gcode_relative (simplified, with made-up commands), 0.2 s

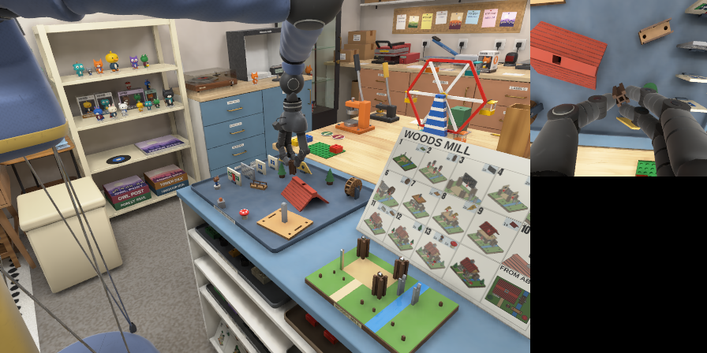R 777 -347 95, 0 0 -100, 15 99 0, 9, tips 0 -16 176, 15 19 179, -15 12 176. Camera -46 -1036 544, 63 64 -43, 69 -72 -7

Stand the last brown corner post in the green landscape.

G91 G1 X-17.7 Y-23.2 Z32.8 A0.1 B-0.3 C-2.1 S0.0
